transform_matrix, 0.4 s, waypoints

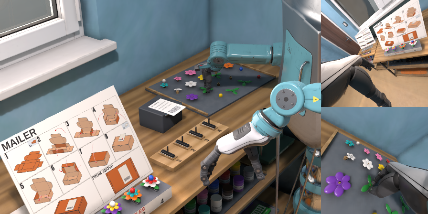R 266 -540 26, 0 0 -100, 4 -100 0, 0, tips 15 38 124, 16 58 126, 7 44 69. L 409 387 293, 0 1 -100, -99 12 0, 96, tips 15 12 123, 21 -106 124, 4 -106 125. Base. Camera 654 1257 971, -9 -87 -49, -99 13 -4
right matrix: 0.999 0.042 -0.001 0.266 0.042 -0.999 0.002 -0.540 -0.001 -0.002 -1.000 0.026; gripper: 0.000; thumb: 0.015 0.038 0.124; index: 0.016 0.058 0.126; middle: 0.007 0.044 0.069
left matrix: -0.118 -0.993 0.001 0.409 -0.993 0.118 0.005 0.387 -0.005 -0.001 -1.000 0.293; gripper: 0.096; thumb: 0.015 0.012 0.123; index: 0.021 -0.106 0.124; middle: 0.004 -0.106 0.125
base: 0.000 0.000 0.000

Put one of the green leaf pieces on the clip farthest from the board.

right matrix: 0.999 0.041 -0.001 0.269 0.041 -0.999 0.002 -0.534 -0.001 -0.002 -1.000 0.044; thumb: 0.015 0.046 0.122; index: 0.017 0.051 0.124; middle: 0.007 0.044 0.066
